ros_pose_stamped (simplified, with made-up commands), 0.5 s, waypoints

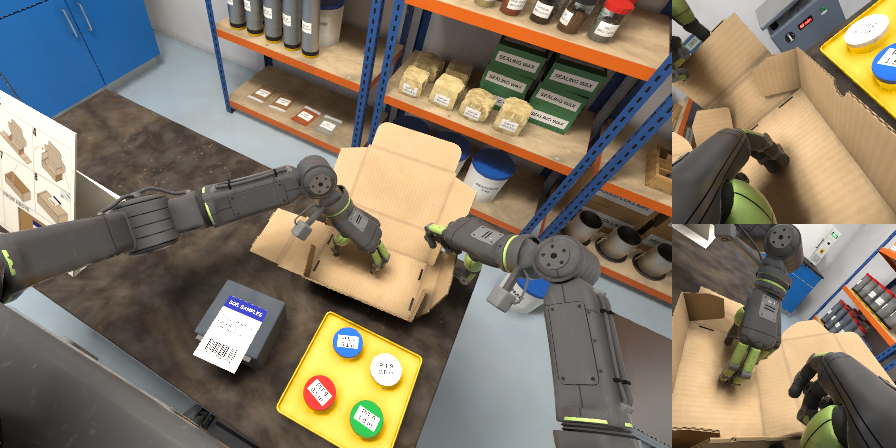R 523 -239 119, 8 19 -98, 40 89 21, 29, tips 16 16 107, 16 78 107, 6 44 75, -10 40 66, -21 39 59. L 506 -83 17, 1 -1 -100, -7 100 -1, 73, tips 15 -3 125, 24 -91 125, 6 -91 126, -10 -40 66, -21 -39 60. Base. Camera 100 -181 702, 55 21 -81, 45 -89 7
right_pose: {position: {x: 0.5230, y: -0.2391, z: 0.1189}, orientation: {x: 0.209, y: 0.972, z: 0.103, w: 0.020}}
right_gripper: {position: 0.0292}
right_thumb: {thumb_x: 0.0160, thumb_y: 0.0165, thumb_z: 0.1067}
right_index: {index_x: 0.0163, index_y: 0.0777, index_z: 0.1073}
right_middle: {middle_x: 0.0061, middle_y: 0.0436, middle_z: 0.0746}
right_ring: {ring_x: -0.0097, ring_y: 0.0401, ring_z: 0.0660}
right_little: {little_x: -0.0209, little_y: 0.0387, little_z: 0.0592}
left_pose: {position: {x: 0.5055, y: -0.0827, z: 0.0173}, orientation: {x: -0.035, y: 0.999, z: -0.004, w: 0.005}}
left_gripper: {position: 0.0728}
left_thumb: {thumb_x: 0.0151, thumb_y: -0.0030, thumb_z: 0.1247}
left_index: {index_x: 0.0239, index_y: -0.0906, index_z: 0.1249}
left_middle: {middle_x: 0.0063, middle_y: -0.0911, middle_z: 0.1255}
left_ring: {ring_x: -0.0098, ring_y: -0.0402, ring_z: 0.0659}
left_little: {little_x: -0.0209, little_y: -0.0393, little_z: 0.0597}
base: {forward: 0.0000, left: 0.0000, turn_left: 0.000}

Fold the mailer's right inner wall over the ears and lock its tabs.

right_pose: {position: {x: 0.5295, y: -0.3230, z: 0.1078}, orientation: {x: 0.208, y: 0.972, z: 0.105, w: 0.022}}
right_gripper: {position: 0.0291}
right_thumb: {thumb_x: 0.0162, thumb_y: 0.0154, thumb_z: 0.1060}
right_index: {index_x: 0.0164, index_y: 0.0776, index_z: 0.1080}
right_middle: {middle_x: 0.0058, middle_y: 0.0435, middle_z: 0.0744}
right_ring: {ring_x: -0.0099, ring_y: 0.0405, ring_z: 0.0649}
right_little: {little_x: -0.0206, little_y: 0.0387, little_z: 0.0591}
left_pose: {position: {x: 0.5046, y: -0.0809, z: 0.0083}, orientation: {x: -0.036, y: 0.999, z: 0.000, w: 0.001}}
left_gripper: {position: 0.0754}
left_thumb: {thumb_x: 0.0148, thumb_y: -0.0020, thumb_z: 0.1238}
left_index: {index_x: 0.0239, index_y: -0.0905, index_z: 0.1249}
left_middle: {middle_x: 0.0062, middle_y: -0.0970, middle_z: 0.1268}
left_ring: {ring_x: -0.0097, ring_y: -0.0394, ring_z: 0.0652}
left_little: {little_x: -0.0214, little_y: -0.0396, little_z: 0.0589}
base: {forward: -0.0001, left: 0.0000, turn_left: 0.000}
